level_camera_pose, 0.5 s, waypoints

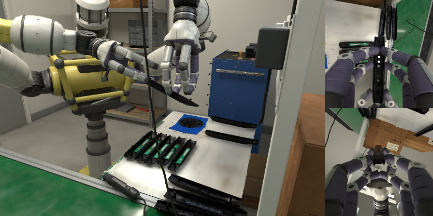R -43 194 890, 83 27 -50, 40 35 85, 34, tips 30 -30 234, 29 30 234, -29 11 228, -29 -10 228. L 65 239 820, -6 92 -39, -39 -38 -84, 0, tips 29 15 229, 29 -11 227, -29 -31 234, -29 31 234. Camera 533, 0 35 94, 100 -1 0
R489549472583527450540535585034t500500500i500500500m500500500r500500500 L516560455494592461461462416000t500500500i500500500m500500500r500500500

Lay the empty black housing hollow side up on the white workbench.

R488548473583527451540535585044t500493500i500507500m500509501r500491501 L516560455494592461461462416028t500512505i500484507m500506500r500494500
